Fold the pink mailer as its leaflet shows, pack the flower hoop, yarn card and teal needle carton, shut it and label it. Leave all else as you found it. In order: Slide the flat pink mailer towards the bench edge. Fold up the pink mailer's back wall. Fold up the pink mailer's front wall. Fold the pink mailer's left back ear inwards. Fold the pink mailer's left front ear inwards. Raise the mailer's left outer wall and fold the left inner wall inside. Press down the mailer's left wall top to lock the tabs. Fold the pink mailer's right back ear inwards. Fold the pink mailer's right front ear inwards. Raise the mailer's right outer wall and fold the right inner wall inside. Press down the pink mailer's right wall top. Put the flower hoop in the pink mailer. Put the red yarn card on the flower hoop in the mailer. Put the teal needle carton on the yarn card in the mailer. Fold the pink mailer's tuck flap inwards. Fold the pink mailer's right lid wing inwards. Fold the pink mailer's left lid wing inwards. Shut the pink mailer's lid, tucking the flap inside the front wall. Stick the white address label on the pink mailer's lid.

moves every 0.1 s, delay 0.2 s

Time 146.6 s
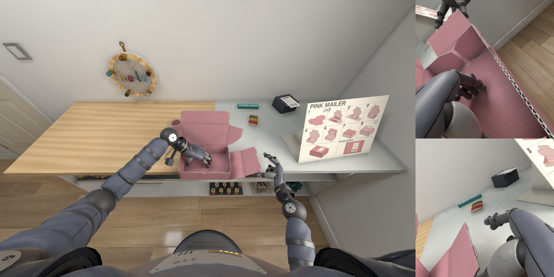C550 R556643336436540566567486573096t515490624i524606624m506606625r490540566l479539559e555628208 L483654340501600501400501506084t515502624i521404626m503402625r488403621l472403606e411615283 E500550

R492494514494496517500t503499500e525503515
R491495514493494516500e526502516
R490496513492493514500t503498500e526500518
R488498512491491512500e524500521
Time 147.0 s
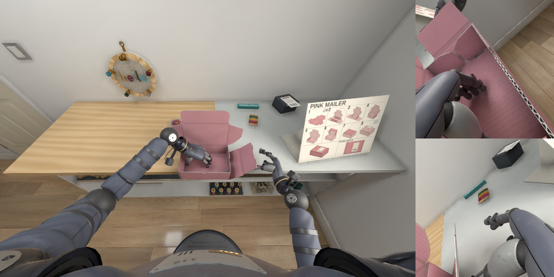C550 R552639341423528557561510578096t515490624i524606624m506606625r490540566l479539559e566629215 L483654340501600501400501506084t515502624i521404626m503402625r488403621l472403606e410615283 E500550

R486500512490489510500t502498500
R486501513490488509500
R486501513490488510500t502499500
R485501512490488510500
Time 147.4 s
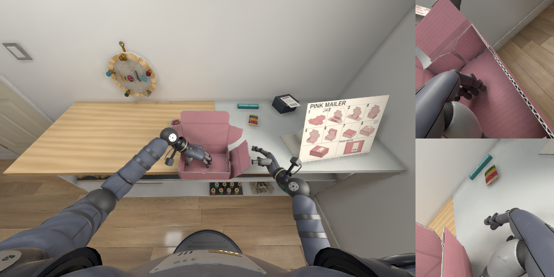C550 R546639346411521540545530584096t516488623i524606624m506606625r490540566l479539559e576629226 L483654340501600501400501506084t515502624i521404626m503402625r488403621l472403606e410615283 E500550

R485502512490488509500t501499500
R485502512490488509500
R484502511491488509500
R483502511493487510500t500501500
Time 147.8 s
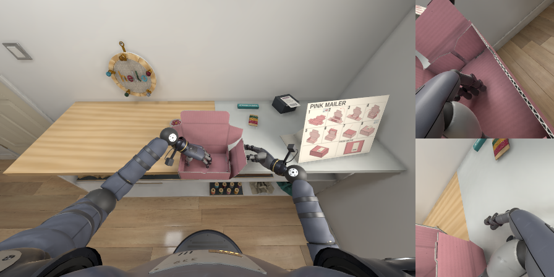C550 R538639350402510518520550584096t516486623i524606624m506606625r490540566l479539559e581629239 L483654340501600501400501506084t515502624i521404626m503402625r488403621l472403606e410615283 E500550

R482502510495486511500
R481502510496486511500t500502501
R480503510495487510500
R480502510495487510500t501503501
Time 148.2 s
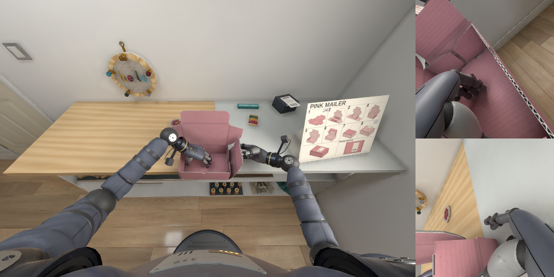C550 R531639353400495498496557582096t515486622i524606624m506606625r490540566l479539559e580628253 L483654340501600501400501506084t515502624i521404626m503402625r488403621l472403606e410615283 E500550

R482501507497488509500
R486496496503495503500
R490492484508503496500
R492493483507507491500t500501501
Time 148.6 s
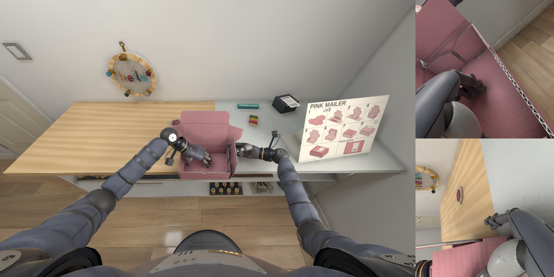C550 R523637352402485484478556580096t516488623i524606624m506606625r490540566l479539559e576628261 L483654339501600501400501506084t516502624i521404626m504402625r488403621l472403606e411615283 E500550

R492496488504509488500t499501500
R490499494502510487500
R489500496502511486500t498500500
R489502497503510485500t498500500m499496501
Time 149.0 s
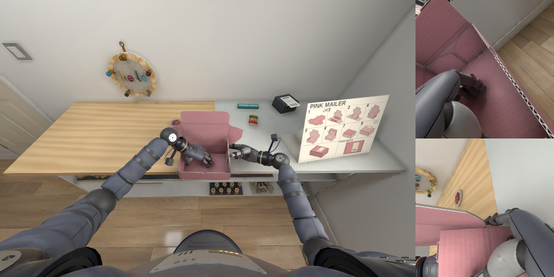C550 R519636348400504497500553585096t516489623i524606624m507609625r490540566l479539559e577629250 L483654339501600501400501506084t515502624i521404626m504403625r488403621l472403606e410615283 E500550

R489504497504508484500t498499499m499495501
R489507498504505483500
R489510498505503483500t498499499m498496501
R491513496508501485500t498498499i500498501
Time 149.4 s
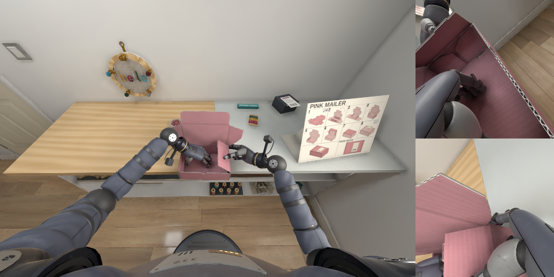C550 R517638348403524508519545587096t516488622i524607624m507607625r490540566l479539559e577630245 L483654340501600501400501506084t515503624i521404626m504403625r488403621l472403606e410615283 E500550

R493515495510499487500t497497498m498497500
R494512496506499491500t496497498i499496502
Ri498494502m499498500
Rt495498499i498493503
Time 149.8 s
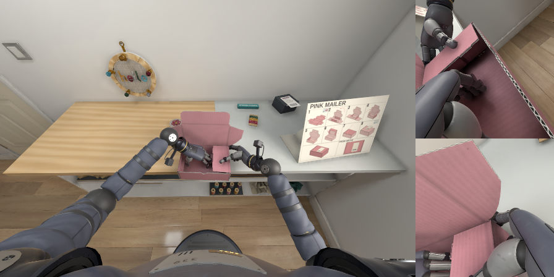C550 R515642347409540513526530592096t517486621i525610623m506605625r490540566l479539559e576631243 L483654339501600501400501507085t515503624i521404626m505403625r488403621l472403606e410615283 E500550

Rt494500500i498492503
L497507500
Rt494500499i498492502m500501500 L498493501499497501500
Rt494500499i499492503 L499476502499494501500t500499500
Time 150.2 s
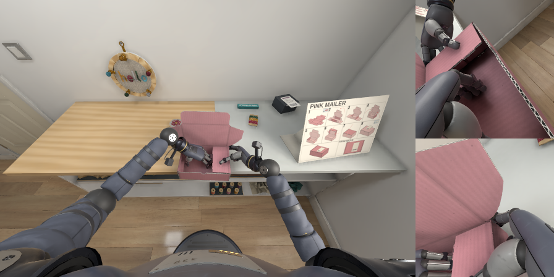C550 R515642347410541513527530592096t516485621i524608623m505604625r490540566l479539559e575631242 L483654339501600501400501507085t515503624i521404626m505403625r488403621l472403606e410615283 E500550

Rm501502500 L501463503500493501500t500501500i500499500
R500503499500499500500 L502461502500493499500
Ri499498501 L506465502500494494500
L511472503501495489500
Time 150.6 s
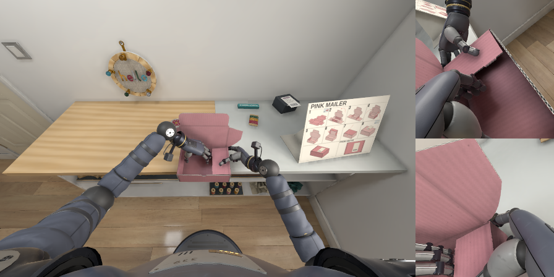C550 R514642346409541512526530592096t514482619i524603625m506606625r490540566l479539559e576631242 L483640340501600500400501497084t515503624i521403626m504404626r488403621l472403606e409613285 E500550

R501503500i499499500 L519487503501497489500
Rt497503501 L524500502500498492500
Ri500501500 L522509501500498496500
Ri500503499 L518515501
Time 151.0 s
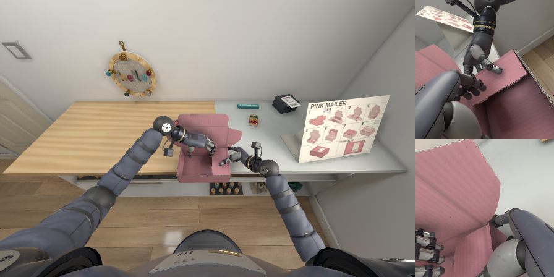C550 R515643346409541512526530592096t514482619i523601626m506606625r490540566l479539559e576631242 L491633341515599501402515491085t514503624i521403626m504404626r488403621l472403606e412614285 E500550

Ri500504499 L510520500500499501500e511507496
R500502500t498503501i501504499 L504521500500500502500l501502501
R500502500i501504499 L500514500500500502500l501500500
Rt503503503 Ll501501500
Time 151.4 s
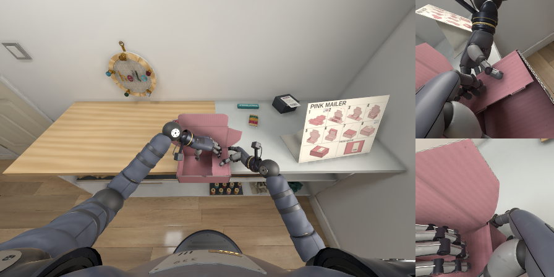C550 R514643346410541512526530592096t511484620i523604625m506606625r490540566l479539559e576631242 L496641341515599501402515490085t514503624i521403626m504403626r488403621l472403606e416617283 E500550

Ri500501500 Li500502500l500499500
Rt503502502 L500502500
Lt501505500i500498500m500495500r500495500l500496498
R500501500500500501500 L498504499500499502500t501512497i500488497m500486498r500486498l500493496
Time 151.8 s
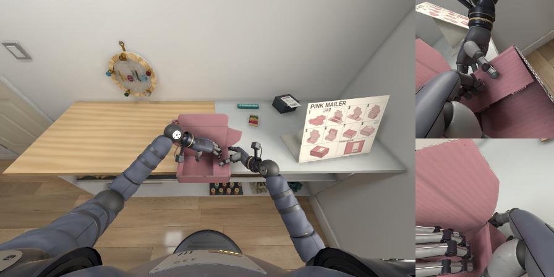C550 R514643346410541512526530592096t514487623i524606624m506606625r490540566l479539559e576631242 L496642341515599502402515490086t514503624i521402625m504404626r488403621l472403606e416617283 E500550

R499501500500499501500 L496507497t500518493i500478490m500483494r500480494l499482488
R499501500501498501500 L496508496499499502500t499521489i499476486m500479489r500481491l499480485
R499500500501498502500 L497507496499498502500t500516491i500485490m500481489
R499500500501498502500 L497507496500498502500t498508494i500495496m500481488r500492494
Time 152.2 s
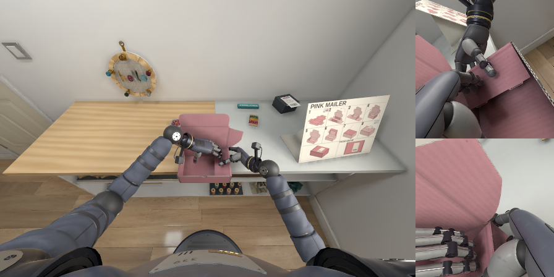C550 R514643346409539511524530593096t515487623i524605625m506606625r490540566l479539559e577630242 L495644340513599501402513488096t515524617i521379615m504386618r488382615l472383593e415618282 E500550

R499500500501498502500 L497507496500498502500t500503498m499485491r500496497
Ri500502499 L498507497500499503500m499488493
R498501500501499501500 L499508499499500504500t501500500m500498500
R498501500501498502500 L500509499i501504503m500506505
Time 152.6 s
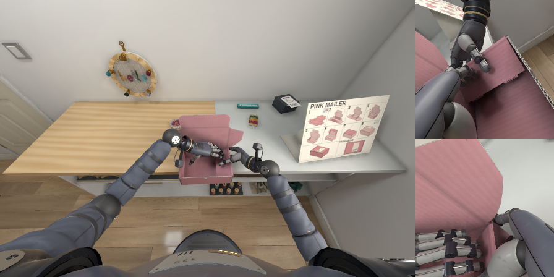C550 R514643346408537509521529593096t515487623i523605624m506606625r490540566l479539559e578630243 L494646339511599502402511486096t514529613i520374611m504369608r488376611l471380590e414619280 E500550

R498501499501498502500i501502499 L500509499499500504500i501505503
R498501499501498502500 L499509499i500501501m500510507
R497501499 L500507499500501504500m501507505
R497501500501498501500 L501506499500501504500i500499499m501506504
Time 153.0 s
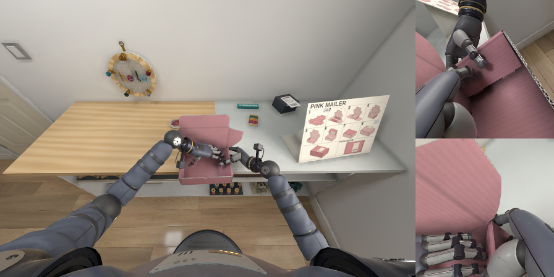C550 R514643346406534507518528594096t515487623i524605625m506606625r490540566l479539559e579630243 L493650339507600501401507485096t515529613i521378614m504376614r488376611l471380590e415619280 E500550

R498501500501498502500i500503499 L502504500499500503500m500501500
R498501499501498502500 L503504500499500503500m500498499
R498501499501498502500r501500501 L503505500500500503500
R498501499500498502500i500502499 L503505500500500503500m500498499
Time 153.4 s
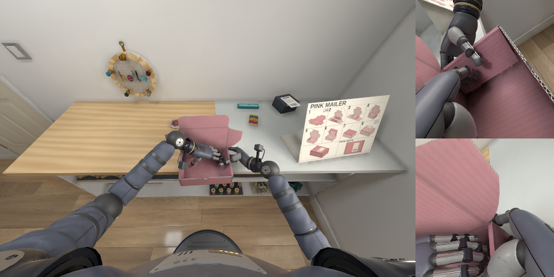C550 R513643346405532506515527595096t515487623i524606624m506606625r490540565l479539559e580629243 L494651339504600500401504486096t515529613i521378613m504379615r488376611l471380590e416619281 E500550

R498501500i500499500 L503504500499500503500
R498501500501499501500 L506504500i500499500
Rt500501500 L509504500i500498499
R496500499 L511504499
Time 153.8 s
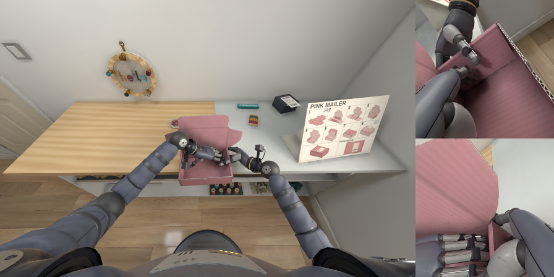C550 R513643346405530504512526596096t515487623i524605625m506606625r491540565l479539559e581629244 L495653339501600500401501486096t515529613i521381615m504379615r488376611l471380590e418619282 E500550

R494500499r499500502 L512503499i500494497
R491500499r499500503 L513503499i500492496m500495498
R488500499t499502501i500502499 L514502499m500493498
R487500498i500503499 L514503499i501488494m500490497r500496498l500501500
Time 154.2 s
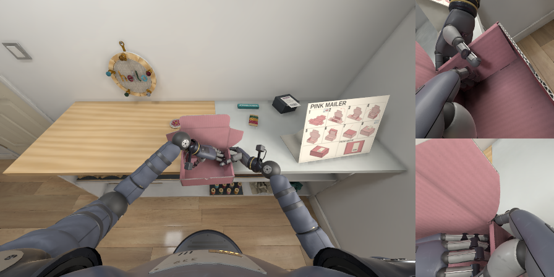C550 R514643346405531504513526596096t516487623i524604625m506606625r490541563l479539559e581629244 L497653339502600501401502485096t515529613i521384616m504383617r488379612l471380590e419619282 E500550

Rt498501500r500500505 L515503498i501486493m501488496r500495498
R485500498i500503499r500499506 Li501484492m501486495r500493497
Rr500499507 Li501483491m501485494l500500501
Ri500499500 Li501483490m501485494r500493496l500500501
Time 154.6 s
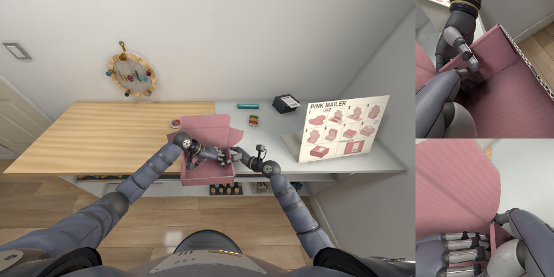C550 R514644347405532504513526596096t515489623i524607624m506606625r490541563l479539559e581629244 L499653339503600501401503484096t515529613i520382616m503382617r487378612l471382590e420619282 E500550

Rt498498500 Li502485490m502486493
L507501499i501491493m502486493r500501500l500499499
Rr500500507
Rt497500500r500499508 Lm503487493r500503501
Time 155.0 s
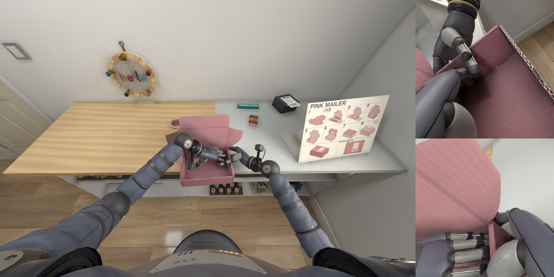C550 R514643346405532504513526596096t516487623i524606624m506606625r490540563l479539559e581629244 L499654339502600500401502484096t515529613i521375612m503379616r487374609l471381590e421619282 E500550

Li501493495r500502501
Lm503486492
Rr500499509 Li501494495
Rt497502501 Li501494496
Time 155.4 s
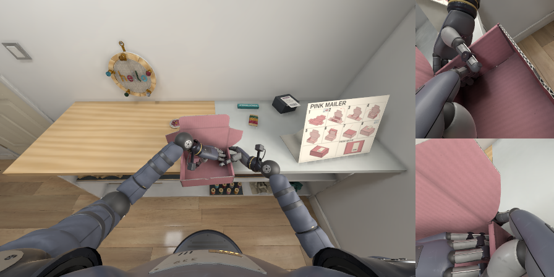C550 R513643346405532504513526596096t516486622i524606624m506606625r490540564l479539559e581629245 L499654339501600501401501484096t515529613i521375611m503379616r488376610l471380590e421619282 E500550

Rt497503501r501500510 Li501495496m503485492
R488501501 L509500503i501495497
R488501505499501502500t497503501 L509500507499503501500i501496497m504485491
R489501509499502502500r500500510 L509499510499504502500i500496498m503484491l500501500
R489501512t497503501 L510499512499504502500
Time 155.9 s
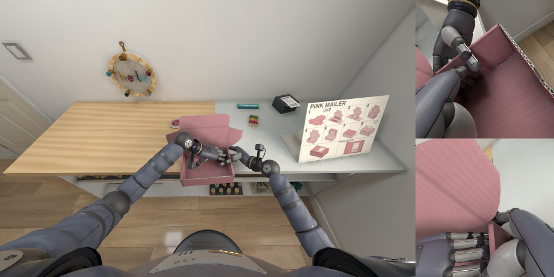C550 R514643348405532504513527595096t515487623i524606624m506606625r491540564l479539559e581629246 L499654341502600501401502485096t515529613i522375611m504379616r488376610l471380590e421619284 E500550

R489501513500501502500 L511499514i500497499m503483491
R490501513500502502500 L511499514500504501500m503483490
R489501513500502502500r499499509 L510499515500504501500i500498499m502482490
R489501514500502502500 L510498516499504501500l499497497
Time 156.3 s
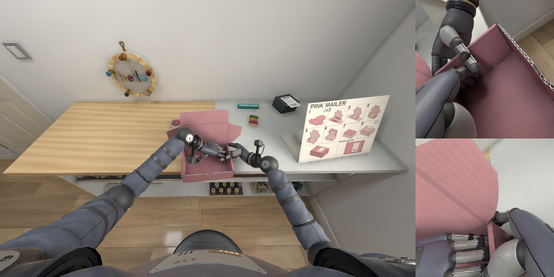C550 R514643354405532507516526595096t515488623i524606624m506606625r491540566l479539559e579629250 L500654347501600501401501487096t515529613i522375612m505380616r488376610l472383593e424617288 E500550

R489502515500502502500 L511498517499504501500i500499499m502481489
R490502515500503502500 L511498517500504501500m501480489
R490502513t499500500r500500507 L511498515500504501500i499500500
R489502513500502502500 L511497515499504501500m500480488
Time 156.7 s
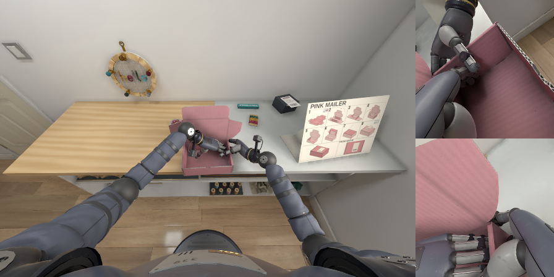C550 R515643361406532510519526595096t514489623i524606624m506606625r490539566l479539559e577629255 L500654354501600501400501491096t515529613i522375612m506380616r488376610l472382591e428613293 E500550

R489502513500502502500r501500507 L511497515499504501500i500501501m500480488
R489502512499502502500t499500500 L511497513500504500500i500502501m499479488
R489502509499502502500 L511498510m499479487
R488501507500502502500t499500500r500501507 L510497508
